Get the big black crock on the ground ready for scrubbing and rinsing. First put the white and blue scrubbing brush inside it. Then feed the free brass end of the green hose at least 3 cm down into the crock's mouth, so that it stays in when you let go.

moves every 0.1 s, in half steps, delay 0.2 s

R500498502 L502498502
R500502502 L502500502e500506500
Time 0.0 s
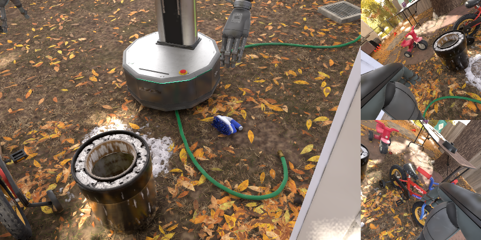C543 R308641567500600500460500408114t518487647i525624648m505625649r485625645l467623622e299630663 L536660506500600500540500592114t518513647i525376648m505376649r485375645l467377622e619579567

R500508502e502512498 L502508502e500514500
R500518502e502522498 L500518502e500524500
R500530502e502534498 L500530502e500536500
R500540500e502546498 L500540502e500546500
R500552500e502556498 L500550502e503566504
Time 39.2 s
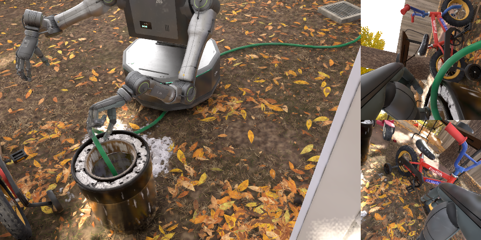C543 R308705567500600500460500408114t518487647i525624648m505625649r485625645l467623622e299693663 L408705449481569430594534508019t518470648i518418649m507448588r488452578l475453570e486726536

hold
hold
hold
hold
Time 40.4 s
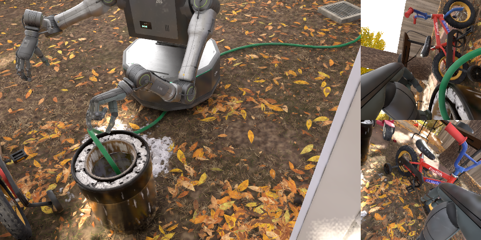C543 R308705567500600500460500408114t518487647i525624648m505625649r485625645l467623622e299693663 L411695454480568430593535508033t518480648i518409649m507448588r488452578l475453570e488724533

L590428556
L598436555
L600444554
L597454549
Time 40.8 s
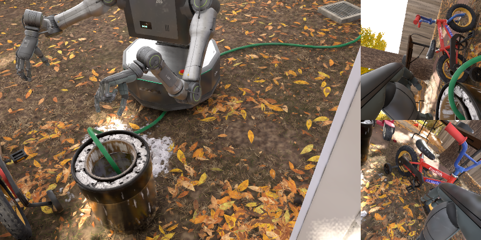C543 R308705567500600500460500408114t518487647i525624648m505625649r485625645l467623622e299693663 L425682463480568430593535507038t518483648i518405649m507448588r488452578l475453570e498721526

L588462544
L570472533
L553482524
L533490513
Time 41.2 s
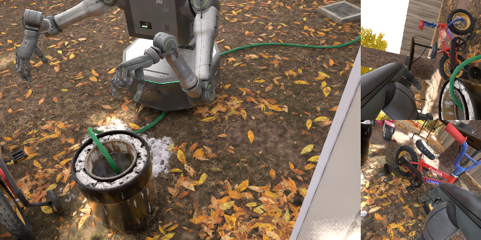C543 R308705567500600500460500408114t518487647i525624648m505625649r485625645l467623622e299693663 L440674471480568429593535508038t518483648i518405649m507448588r488452578l475453570e514717520

hold
hold
hold
hold
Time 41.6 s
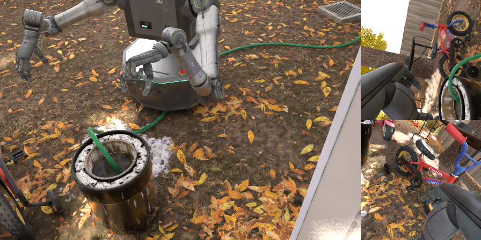C543 R308705567500600500460500408114t518487647i525624648m505625649r485625645l467623622e299693663 L445672473480568430593535508038t518483648i518405649m507448588r488452578l475453570e519716519

hold
Lt500501500i500498501
Lt500507501i499491501
Lt500518501i500482501
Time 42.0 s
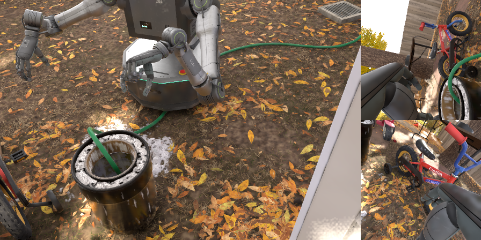C543 R308705567500600500460500408114t518487647i525624648m505625649r485625645l467623622e299693663 L446672473481569430594534508038t518483648i518405649m507448588r488452578l475453570e519715519

Lt500525499i500476498
Lt501520498i501484498
Lt500513498i500489498
Li500495499
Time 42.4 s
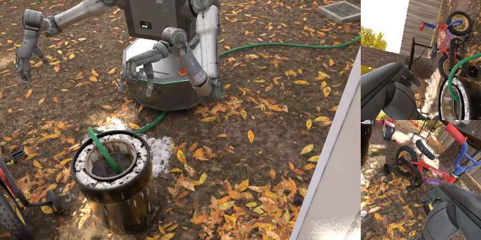C543 R308705567500600500460500408114t518487647i525624648m505625649r485625645l467623622e299693663 L446672473481569430594534508070t518504649i518383649m507448588r488452578l475453570e519715519

Lt500503499
hold
hold
L516512497500496502500t500493501i500503501
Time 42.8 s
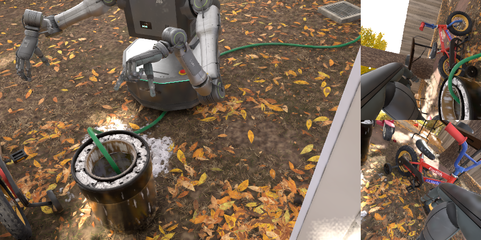C543 R308705567500600500460500408114t518487647i525624648m505625649r485625645l467623622e299693663 L446672473481569430594534508082t518512647i518376648m507448588r488452578l475453570e519715519

L533528492503490504500t500489501i500506501
L556550485505482505500t500487501i500509501
L572564480505478507500t500488500i500510500
L585578474507474507500t500489500i500510500
